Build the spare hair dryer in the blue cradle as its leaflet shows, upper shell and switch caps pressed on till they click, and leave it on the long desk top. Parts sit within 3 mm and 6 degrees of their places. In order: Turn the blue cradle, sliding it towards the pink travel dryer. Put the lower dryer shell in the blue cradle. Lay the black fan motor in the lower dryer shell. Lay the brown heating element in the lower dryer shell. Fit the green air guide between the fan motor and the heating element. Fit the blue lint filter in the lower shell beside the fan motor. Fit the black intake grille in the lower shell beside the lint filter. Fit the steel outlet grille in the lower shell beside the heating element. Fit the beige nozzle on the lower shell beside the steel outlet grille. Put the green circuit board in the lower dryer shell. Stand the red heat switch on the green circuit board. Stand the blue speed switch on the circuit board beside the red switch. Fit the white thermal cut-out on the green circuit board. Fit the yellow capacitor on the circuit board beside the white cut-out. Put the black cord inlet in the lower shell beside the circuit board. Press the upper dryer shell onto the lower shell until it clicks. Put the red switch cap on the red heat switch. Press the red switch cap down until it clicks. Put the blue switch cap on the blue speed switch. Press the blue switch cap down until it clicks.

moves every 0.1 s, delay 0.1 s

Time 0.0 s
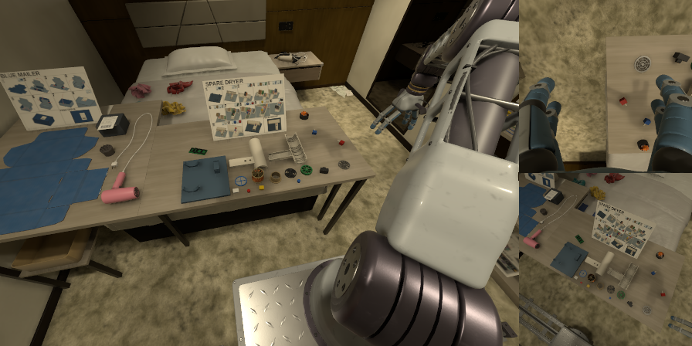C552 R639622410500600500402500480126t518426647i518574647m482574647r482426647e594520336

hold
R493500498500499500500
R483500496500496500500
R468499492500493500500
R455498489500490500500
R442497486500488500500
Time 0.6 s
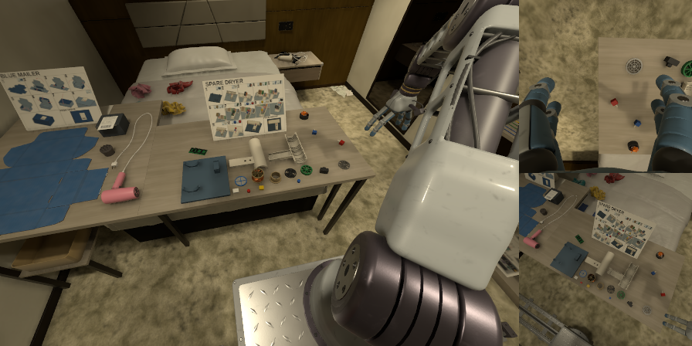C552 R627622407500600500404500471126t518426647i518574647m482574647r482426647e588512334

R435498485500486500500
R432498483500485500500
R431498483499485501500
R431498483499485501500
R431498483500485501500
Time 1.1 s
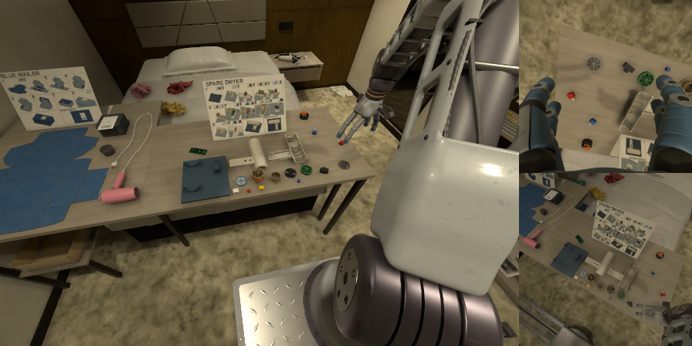C552 R595621399500600500414500450126t518426647i518574647m482574647r482426647e573499330

R431498483500485500500
R431498483500485500500
R431498483499485501500
R432498483499485501500
R432499484500485501500
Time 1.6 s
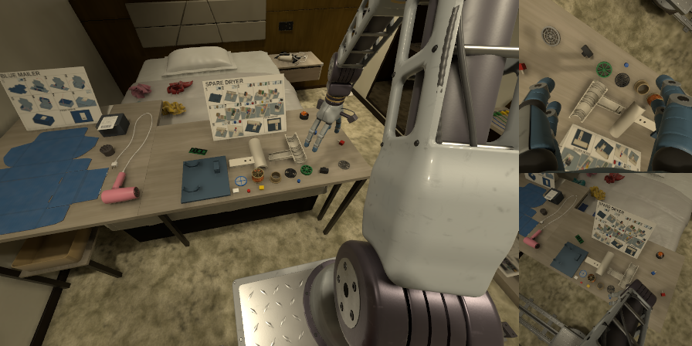C552 R559620390500600500430500428126t518426647i518574647m482574647r482426647e554489325

R432498483500484501500
R432497483500484500500
R431498483499485500500
R431498483499485501500
R432498483500485501500
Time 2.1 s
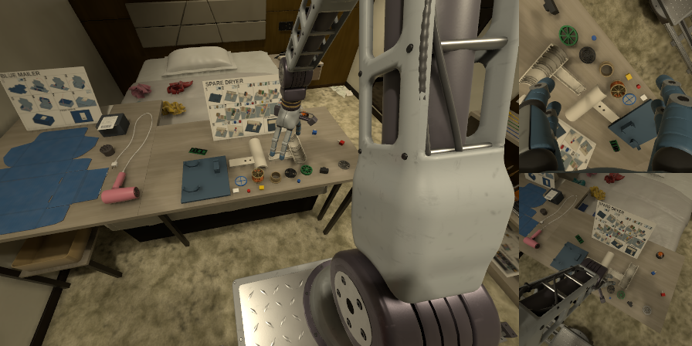C552 R523619381501600500453500412126t518426647i518574647m482574647r482426647e536485320

R432498483500485501500
R431498484500485501500
R431498484500485501500
R431498483500485500500
R431498484499485500500
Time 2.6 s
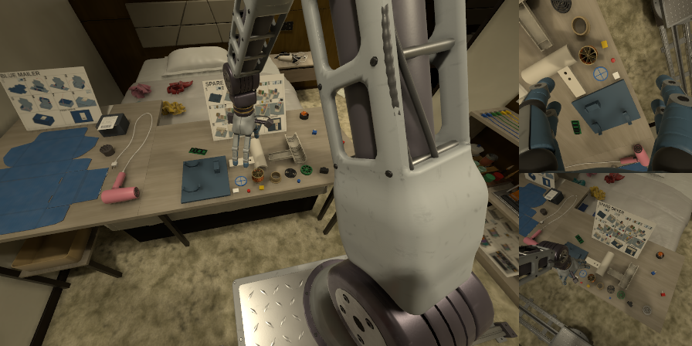C552 R483618372500600501482501402126t518426647i518574647m482574647r482426647e514486314

R432498483499485501500
R432498483500485501500
R432498483500485501500
R434499485500486501500
R440498486500487501500
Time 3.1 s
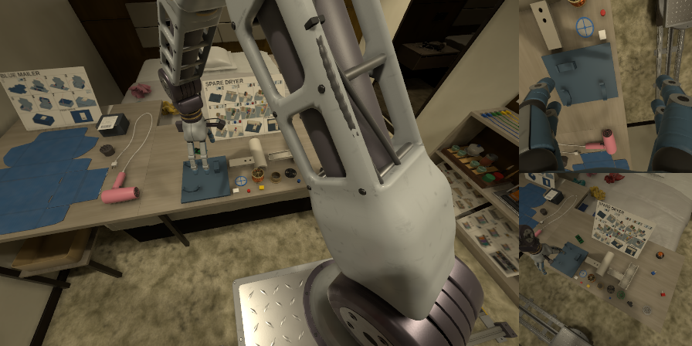C552 R448617363500600500509500400126t518426647i518574647m482574647r482426647e496492309

R451499488500489500500
R464499491500492500500
R478499495500495501500
R491499498
hold
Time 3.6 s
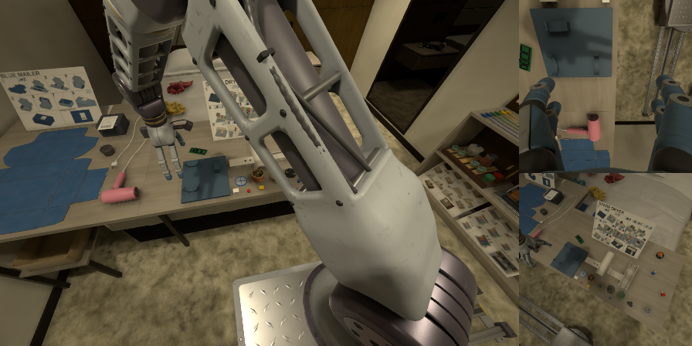C552 R431616359500600500522500402126t518426647i518574647m482574647r482426647e487497307

hold
R500500500
R500502501
R500507502e499505504
R500513503e499509508
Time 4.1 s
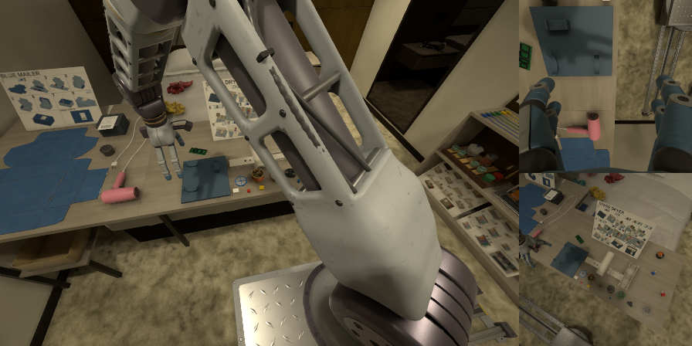C552 R431617359500600500521500402126t518426647i518574647m482574647r482426647e487497307

R499520503e499513510
R500523501e498516510
R500528501e497518511
R500527500e497518510
R500525499e497517508
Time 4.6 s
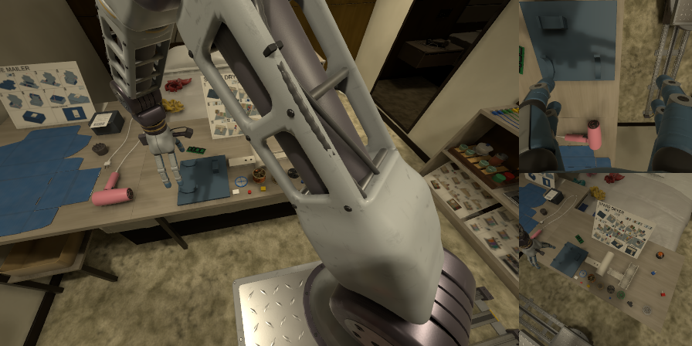C552 R433618350500600500521500402126t518426647i518574647m482574647r482426647e488493303

R500521499e499515507
R500521500e499516507
R500521500e499517506
R500521499e499517506
R501521499e500517505
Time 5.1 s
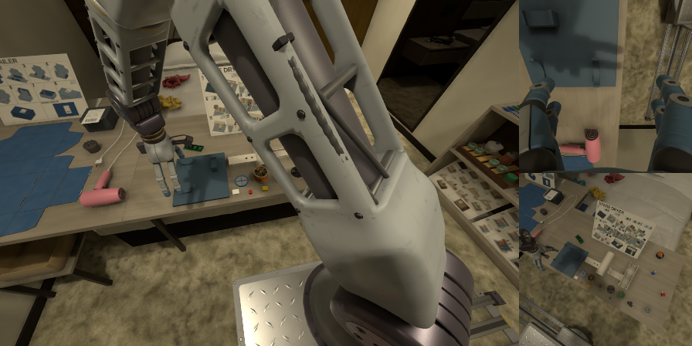C552 R434618344500600500521500402126t518426647i518574647m482574647r482426647e489490299

R501522499e499518505
R500522499e499518505
R500521498e499518504
R500521498e500518504
R501520498e501518503
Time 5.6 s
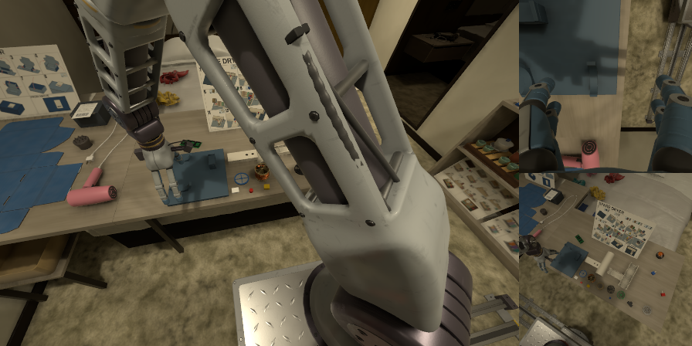C552 R436618337500600500521500402126t518426647i518574647m482574647r482426647e490487296

R500515499e502515502
R501508499e501509501
R500502499
R500500499
hold
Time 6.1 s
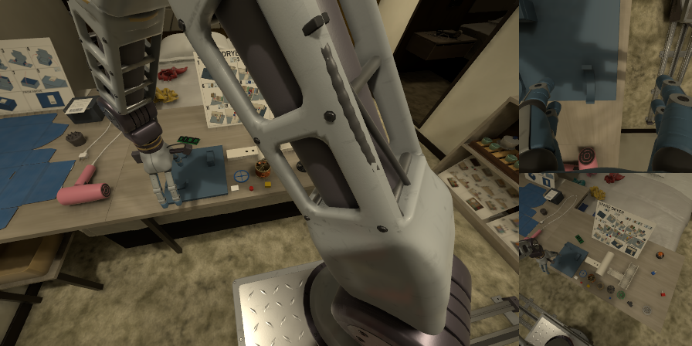C552 R436616334500600500521500402126t518426647i518574647m482574647r482426647e491486294

hold
hold
R498501508
R495502518
R493503529499501500500
R490503537
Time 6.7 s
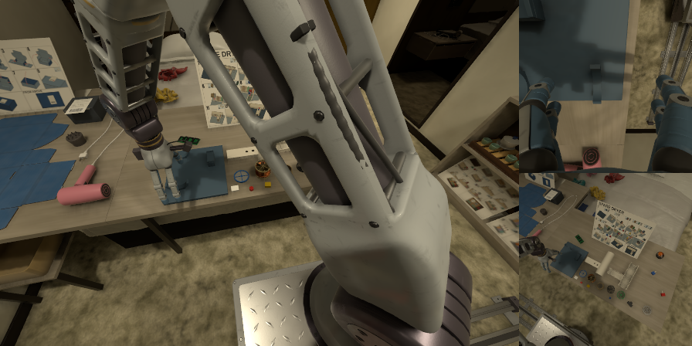C552 R435616339500600500521500402126t518426647i518574647m482574647r482426647e490488296

R489504541
R490504540
R492503532
R494502523501501500500
R496501512
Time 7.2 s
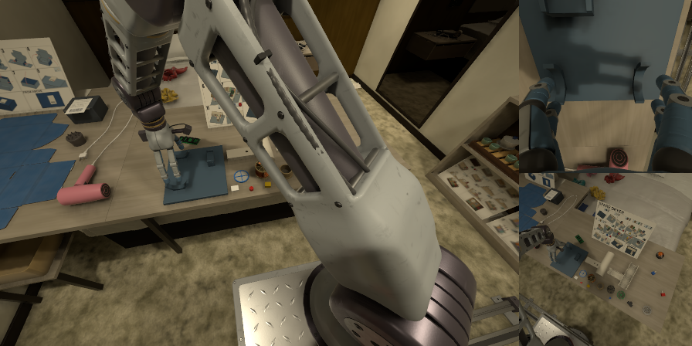C552 R430618358500600499520499402126t518426647i518574647m482574647r482426647e486498308

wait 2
R500500500500500500500
hold
R500501500
R500505500
R500510500500499500500
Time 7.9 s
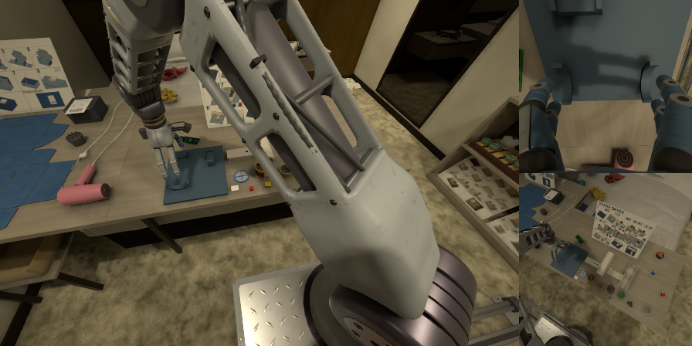C552 R430619359500600500520500402126t518426647i518574647m482574647r482426647e486499308

R500514500
R500515499
R500515499
R500513500
R500511500
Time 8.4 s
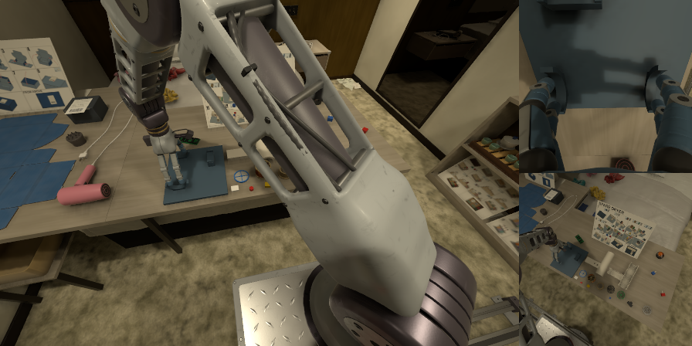C552 R430626359500600500520500402126t518426647i518574647m482574647r482426647e484502310

R500508500
Rr500501500
Rm500499500
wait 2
R498502499m500498501r500502501
R496502499
R494502499m500497501
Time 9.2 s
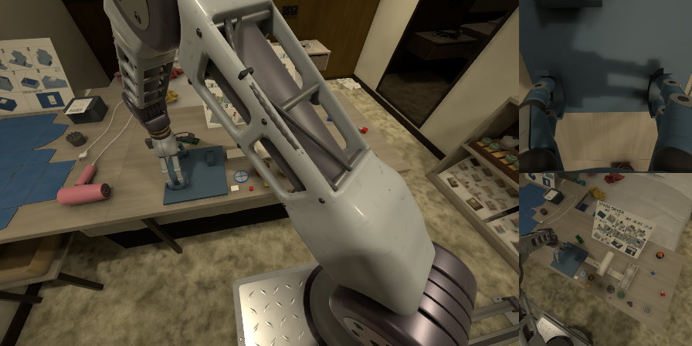C552 R430628359500600500521500402126t518426647i518574647m482575646r482425646e483503311

R490502498500501500500
R486502497500503500500r500503501
R483503497501504500500m500495502
R480503497501506500500
R478503498500508501500m500494503
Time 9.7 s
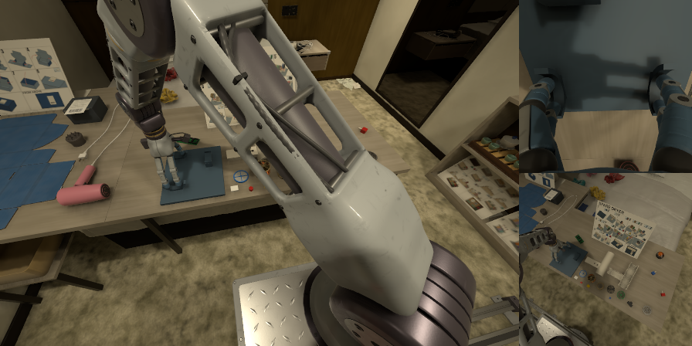C552 R426628359501600500517500402126t518426647i518574647m482576645r482426646e481505310

R478503499500510501500m500493503r500503502
R479503500501512500500
R479503502501513500500m500492503r500503502
R479503503500514501500m500491503
R479503504500515501500m500490504r500503501
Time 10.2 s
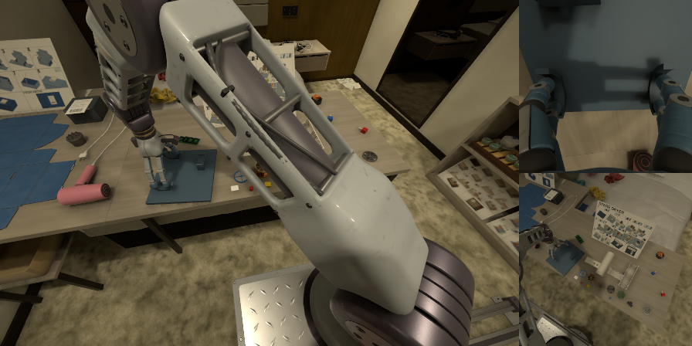C552 R418628359501600500502500400126t518426647i518574647m482577645r482426647e477508310

R480503505501514500500
R480503507501514500500m500489504
R480503507500514500500m500488505r500503501
R481503508500515501500m500487505
R483503508501516501500m500486505
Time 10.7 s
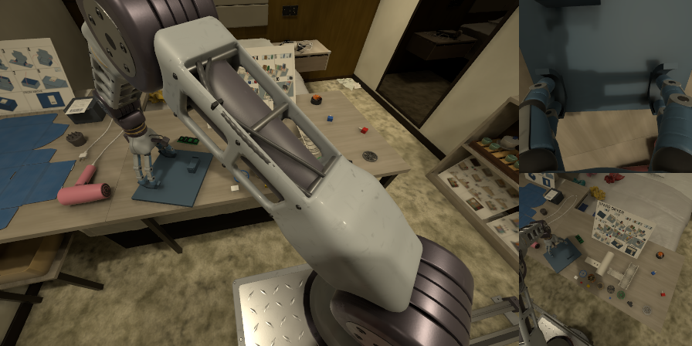C552 R410628362500600499481499402126t518426647i518574647m482577645r482427647e473515312

R486503509501519500500
R489503509501521500500m500484505
R492503511501523500500
R495503511502524500500t501501500m500482506r500501500
R500503510501525500500r500498499
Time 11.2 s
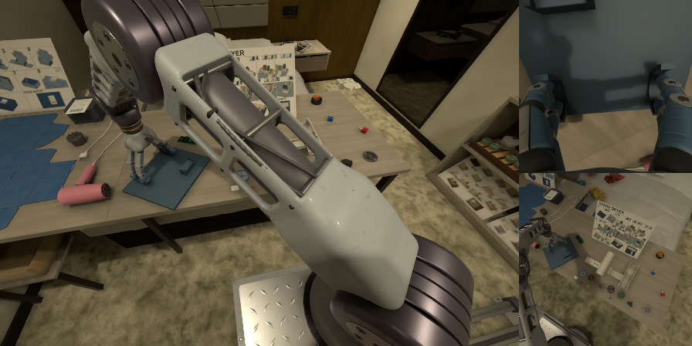C552 R407628365500600499454499411126t516424646i518574647m482577645r482429648e472519314

R504503509501526500500t503503501m500481506
R508503508501527499500m500481506
R511503506501527499500t505505502m500480506
R513503504500527499500t506506503
R514504503500526499500t507507503m500479507
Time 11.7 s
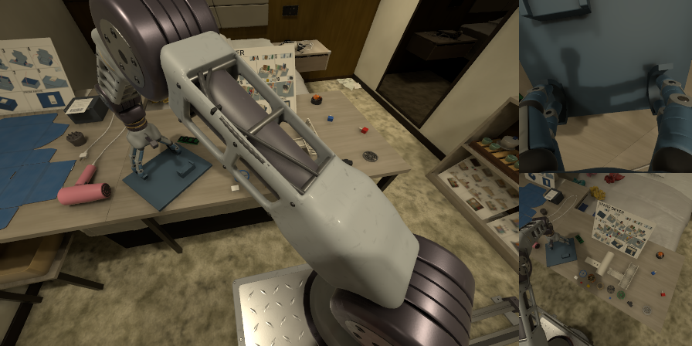C552 R409627368499600500431500427126t513423645i518574647m482577645r482427647e473519315

R515504501500525499500t508508504m500478507
R515504499500525499500t509509504
R515504496499525499500t510510504m500477507
R515504495499524499500t510511503m500477506
R516505494499524499500t511512504m500476506
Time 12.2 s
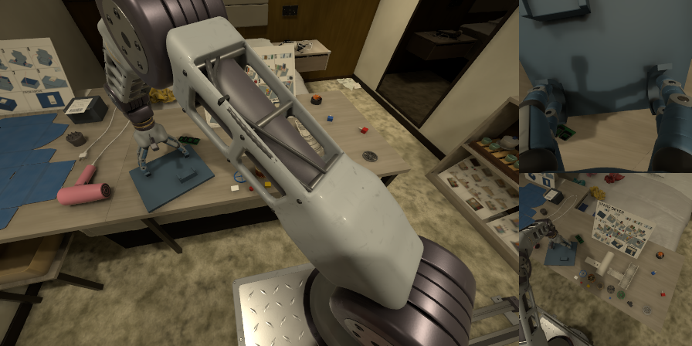C552 R415627368499600501414500449126t514422645i518574647m482576646r482427647e476515315

R515505493499524499500t510513504
R513505494499524499500t510514504m500476506
R512505495499524499500t510515504
R511505496499523500500t511516504m500475506
R509504497499520500500t507516504
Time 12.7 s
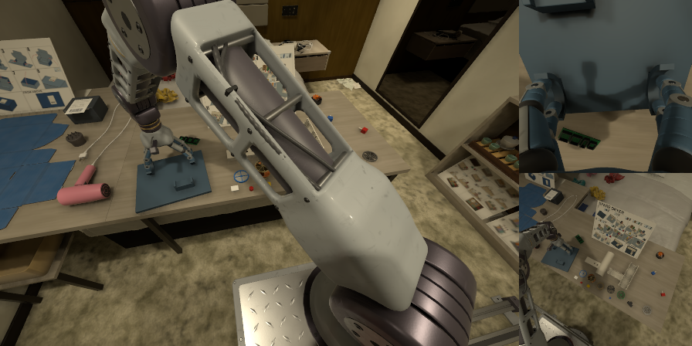C552 R421627366500600501404500474126t522423645i518574647m482575646r482427647e479511314

R507504499499516499500t506516504m500475506
R505504500499513499500t504517504
R503504501500511499500
Rt502517505m500474507
Rt501517505m500473507
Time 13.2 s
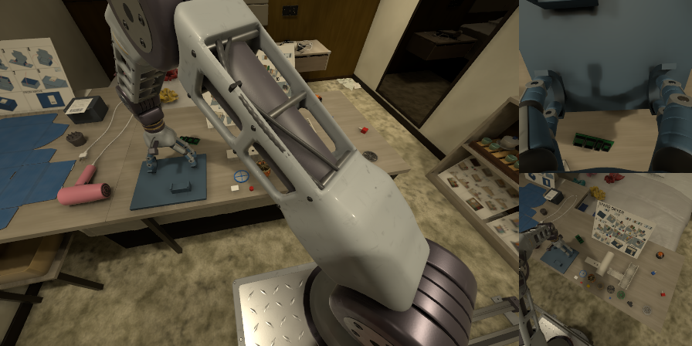C552 R423627366500600500401500486126t524425645i518574647m482576645r482427647e480509314

Rt500518505m500472507
Rt500518505
Rt500518505m500471507
R501504501499506500500t499519506m500470508
R501502502499500500500
R501500502500493500500t499520506m500469508
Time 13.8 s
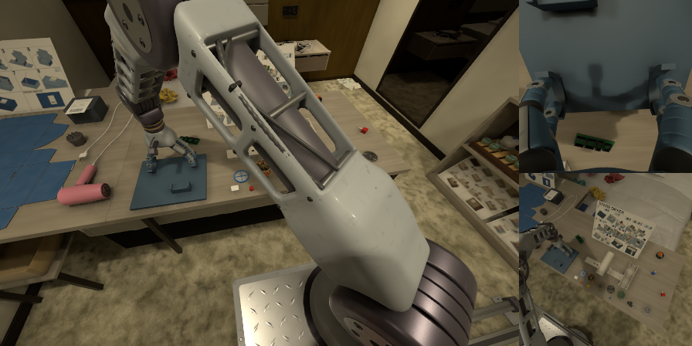C552 R423627366500600500401500487126t522425646i518574647m482576645r482427647e480509314

R501494501500494500500t498519505
R501489501t498506501
R500480502t497494498m500510498
R500477500t498485496m500523495
R500484500t499485496m500524494
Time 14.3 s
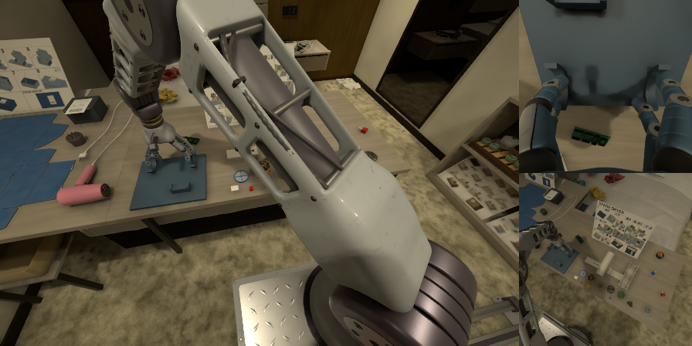C552 R424622366500600499402500479116t520442651i518574647m482548653r482427647e482507313

Rt500490497m500516495
hold
hold
R502489501500501500500t500504500i500498500m500500499r500502500
R507480502501503500500t500508500i500495500m500495500r500505500
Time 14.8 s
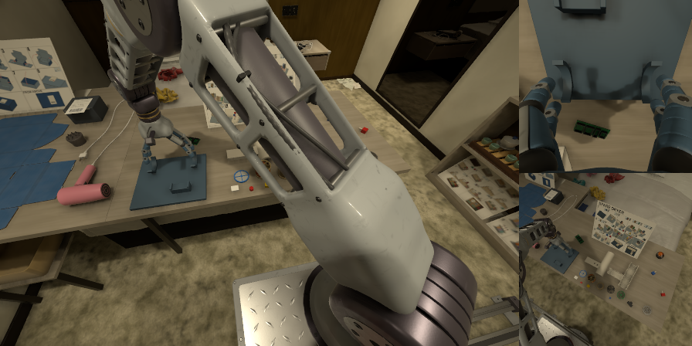C552 R424618366500600499402500480126t519427647i518574647m482573647r482427647e483504312

R525478506501510499500t500511500i500492500m500492500r500508500
R543485510501518499500t500510500i500490500m500490500r500510500
R559492515501524499500t500508500i500490500m500490500r500511500
R566500517502526498500t500506500i500489500m500489500r500511500
R570505518502528498500t500504500i500489500m500489500r500511500
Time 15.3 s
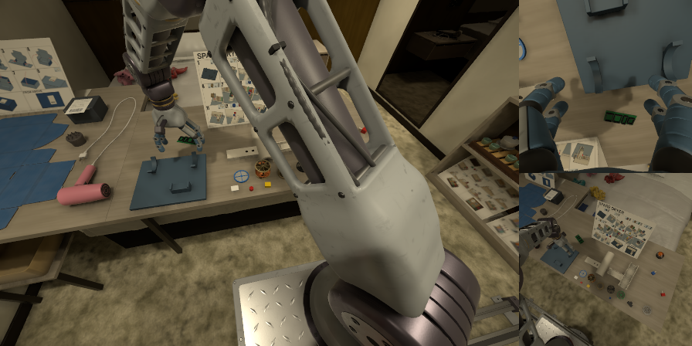C552 R443610371501600501400501508103t519442647i518561647m482560647r482440647e497494312

R570505517502528498500t500504500i500489500m500489500r500511500
R570504517502528498500t500505500i500489500m500489500r500511500
R570504517501528498500t500507500i500489500m500489500r500511500
R570505517501528498500t500508500i500496500m500496500r500505500
R570505518502528498500t500508500i500496500m500496500r500505500
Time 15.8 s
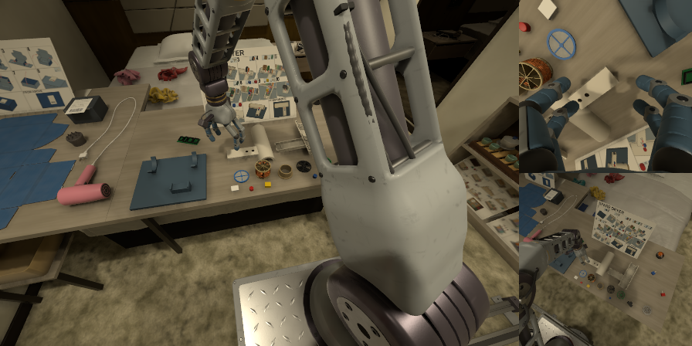C552 R480613381505600502417503556079t519450647i518544647m482544647r482456647e514488316

R569504518502528498500t500508500i500497500m500497500
R570504517502527498500t500506500i500484498m500484498r500516498
R570505518502527498500t500497500i500499500m500499500r500501500
R569505517502527498500t500498500i500501500m500501500
R563508516502525498500t500501500
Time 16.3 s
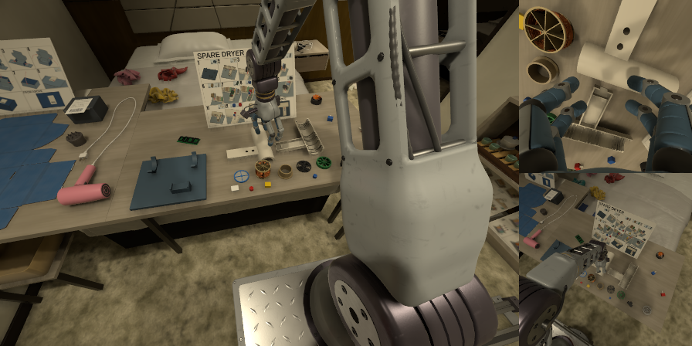C552 R513615389508600502450502586061t519458647i518535646m482535646r482466646e527487321

R556511514502522499500
R541515511502516499500
R527514507501511499500
R512510503
hold
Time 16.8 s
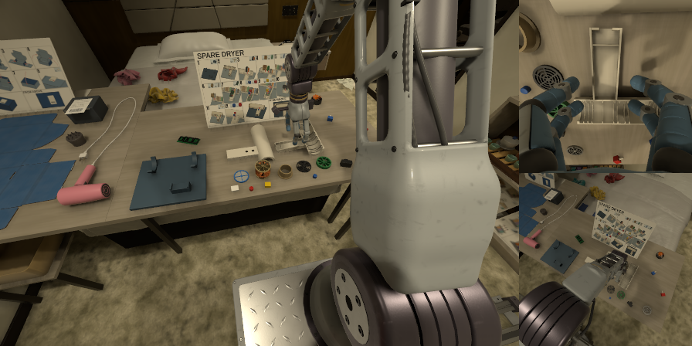C552 R540622395510599501484500599065t519459647i518540647m482540647r482460647e539492328

R500500500
hold
hold
R500504500
R500508500
R500512499500501500500
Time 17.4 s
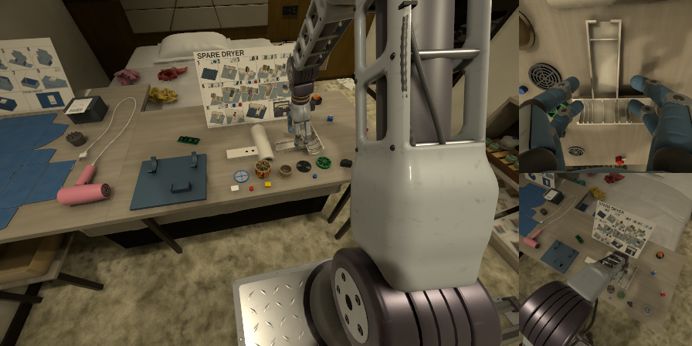C552 R540622396510599501484500599065t519459647i518540647m482540647r482460647e539492328

R500514499
R500515500
R500514500
R500512500
R500509500t500502500i500498500m500498500r500502500
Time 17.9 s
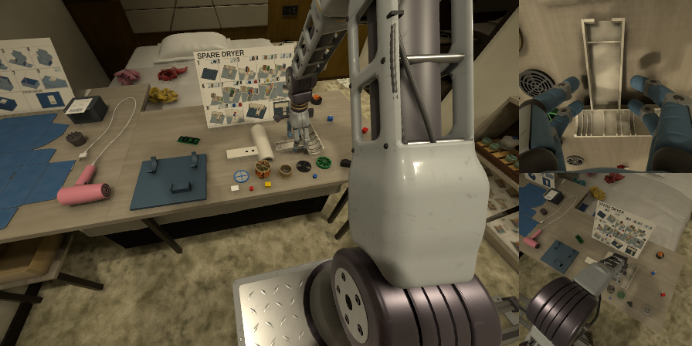C552 R540629395510599501484500599065t519459647i518540647m482540647r482460647e539496332

R500506501t500505500i500495500m500495500r500505500
R500505500
Rt500505500i500495500m500495500r500505500
Rt500505500i500495500m500495500r500505500
Rt500506500i500495500m500495500r500505500
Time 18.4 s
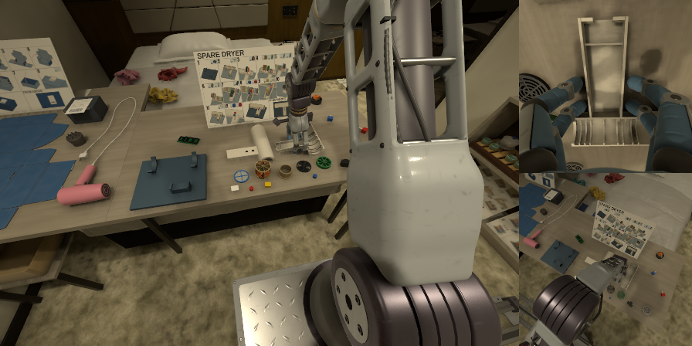C552 R540633395510599501484500599056t519464647i518536647m482536647r482464647e539497334

Rt500506500i500495500m500495500r500505500
Rt500506500i500495500m500495500r500505500
Rt500506500i500495500m500495500r500506500
Rt500501500i500499500m500499500r500506500
Rt500505498i500494498m500494498r500506498
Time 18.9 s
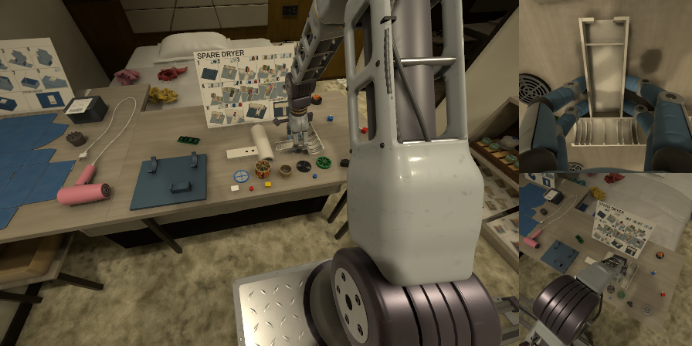C552 R540633395510599501484500599043t519471647i518530647m482530647r482471647e539497333

Rt500512496i500483495m500483495r500515495
Rt500518494i500474492m500474492r500523492
R499499500t500519494i500473491m500473491r500525491
R499492500
R498483500500499500500
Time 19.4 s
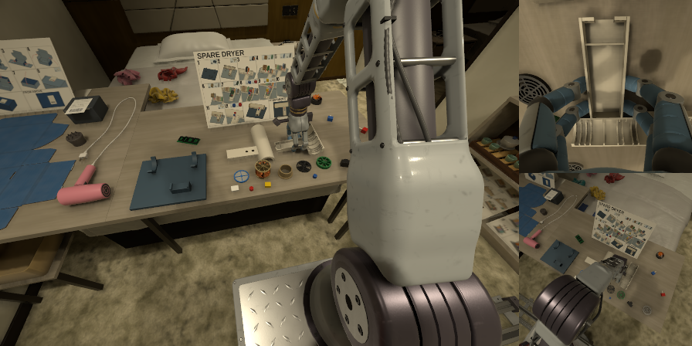C552 R540632395510599501484500599040t519473646i518529646m482529646r482472646e539497333

R492472496500496500500
R483464492500492500500
R469458485499487500500
R458460479498482501500
R447469474498477501500
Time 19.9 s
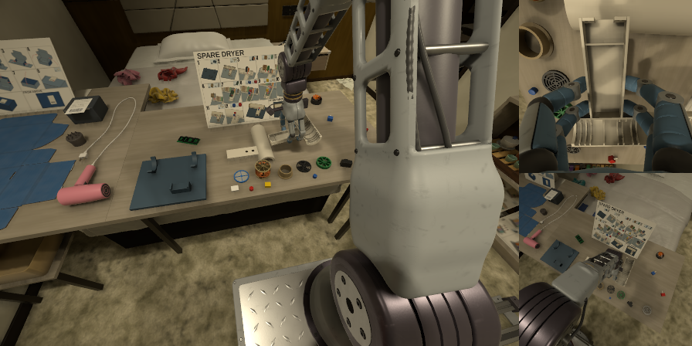C552 R530615391510599502470501596040t519473646i518529646m482529646r482473646e536488324

R442480472498475501500
R438491471498473501500
R438498471498473502500
R437503470498473502500
R438503470498473502500
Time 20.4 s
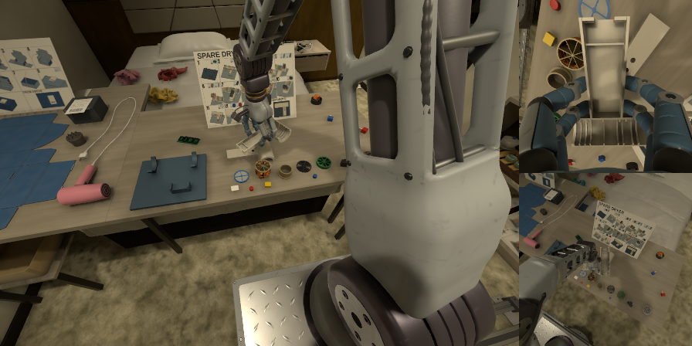C552 R496609374506600503427502568040t519473646i518529646m482529646r482473646e521481309

R438502470498473501500
R437502471498473502500
R437502470498472502500
R438503470498472502500
R437502470498473502500
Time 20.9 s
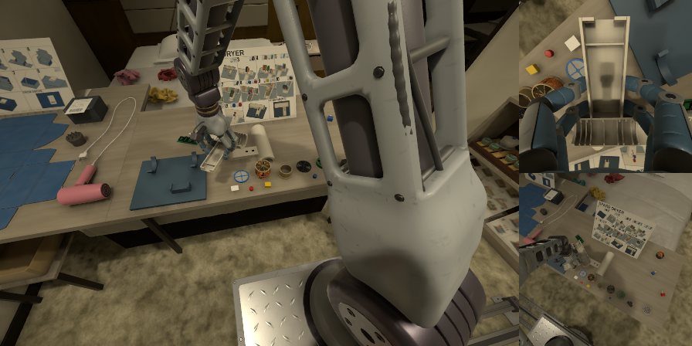C552 R463610359503600503403502524040t519473646i518529646m482529646r482473646e506483303

R438503471498473502500
R443505474498475502500
R452508478498479501500
R469514485499486501500
R485518493499493501500
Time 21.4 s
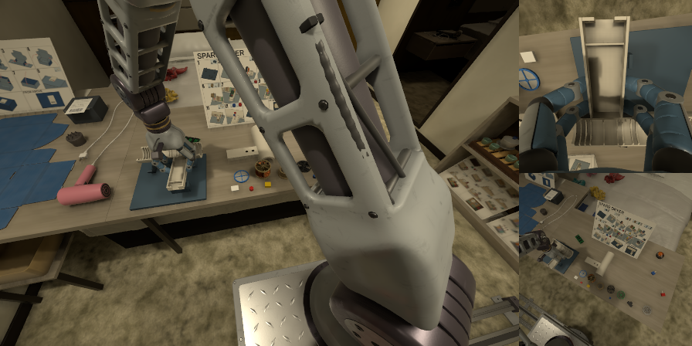C552 R437612346501600501401501486040t519473646i518529646m482529646r482473646e493487300

R496514498
R499505500
hold
hold
hold
R499502505
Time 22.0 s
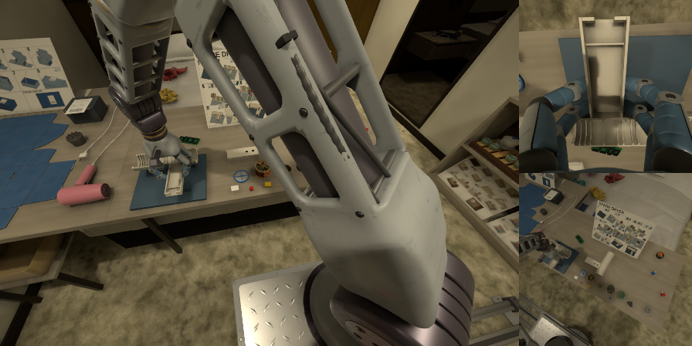C552 R435617345500600500401500483040t519473646i518529646m482529646r482473646e490491301

R498504510501500501500
R498506513
R498505512
R498508509500500502500
R498508505500500504500
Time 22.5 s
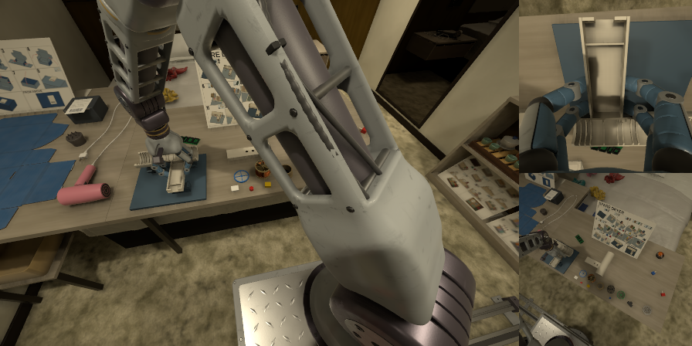C552 R434619350500600500402500483040t519473646i518529646m482529646r482473646e489493303

R499509502500500504500
R500508500
R500507500
R500505500
R501503500
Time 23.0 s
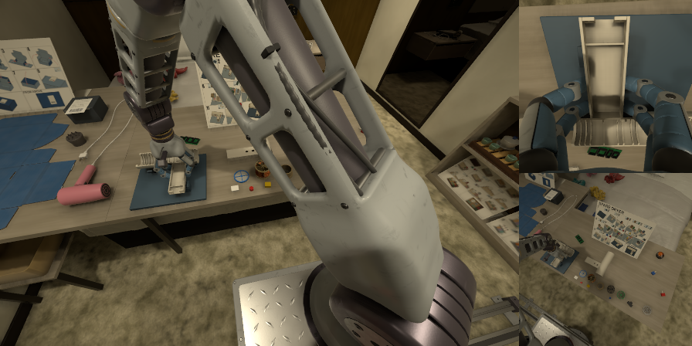C552 R434624351495600500402496483040t519473646i518529646m482529646r482473646e488495305

R502501500
R501501500500500499500
R500502500500500498500
R499502500500500497500
R499502500500500497500
